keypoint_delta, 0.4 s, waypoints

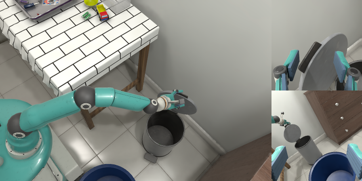R -367 870 -227, 94 7 34, 28 42 -86, 96. L 284 966 469, 76 49 42, 15 51 -85, 60. Camera 1600, 4 88 47, 100 -5 0

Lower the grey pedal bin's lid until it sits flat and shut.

R500500500 L526523531504496501503494500
